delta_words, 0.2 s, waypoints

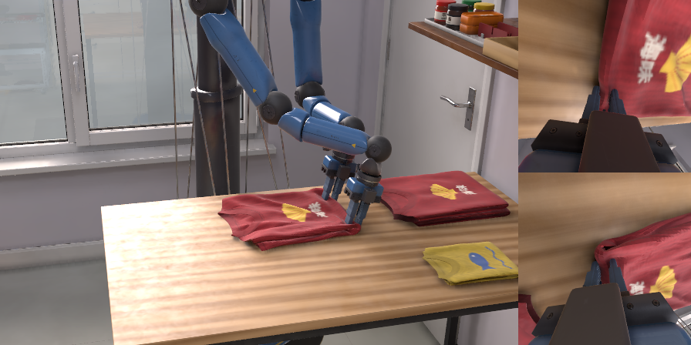R 279 921 1824, -25 97 -7, -93 -26 -27, 19. L 227 921 1991, -25 97 -7, -93 -26 -27, 20. Base. Camera 944, 0 39 92, 100 -1 0

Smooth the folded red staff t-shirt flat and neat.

R left 2 up 1 close 3 L left 3 near 1 tipaway 0 close 5 B500500500
